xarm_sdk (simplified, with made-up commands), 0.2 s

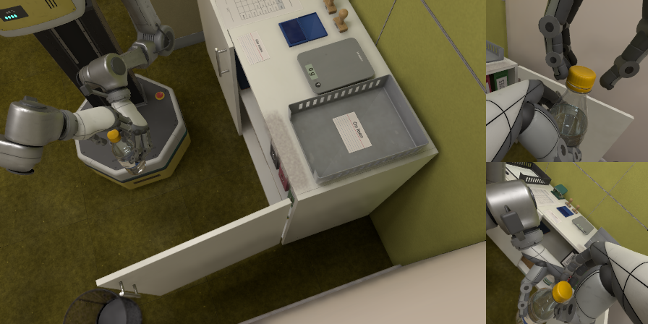R 522 113 1022, 1 -2 -100, -24 97 -2, 35, tips 14 25 134, 26 76 135, 7 77 136, -11 72 132. L 525 109 913, 51 -53 -68, -71 -70 2, 51, tips 13 -17 134, 25 -81 135, 7 -87 135, -10 -86 131. Camera 1036 329 1867, -36 8 -93, 32 95 -4
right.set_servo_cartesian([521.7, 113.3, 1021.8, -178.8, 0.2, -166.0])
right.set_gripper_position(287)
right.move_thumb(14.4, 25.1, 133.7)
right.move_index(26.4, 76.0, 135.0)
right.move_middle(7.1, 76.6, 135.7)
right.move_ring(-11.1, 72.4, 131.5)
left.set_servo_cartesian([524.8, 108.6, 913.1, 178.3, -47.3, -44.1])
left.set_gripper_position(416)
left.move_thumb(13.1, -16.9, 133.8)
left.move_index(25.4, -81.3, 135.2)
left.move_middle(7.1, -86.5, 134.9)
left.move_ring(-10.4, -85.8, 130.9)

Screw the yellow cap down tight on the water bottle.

right.set_servo_cartesian([521.4, 113.1, 1021.6, -178.8, 0.2, -166.1])
right.set_gripper_position(399)
right.move_thumb(12.9, 18.8, 133.5)
right.move_index(24.4, 85.0, 135.0)
right.move_middle(6.1, 81.6, 134.7)
right.move_ring(-11.1, 82.4, 131.5)
left.set_servo_cartesian([524.5, 108.9, 913.9, 178.4, -47.4, -44.2])
left.set_gripper_position(296)
left.move_thumb(6.1, -37.8, 129.4)
left.move_index(24.3, -72.8, 134.3)
left.move_middle(7.4, -80.6, 133.7)
left.move_ring(-10.3, -80.9, 130.2)
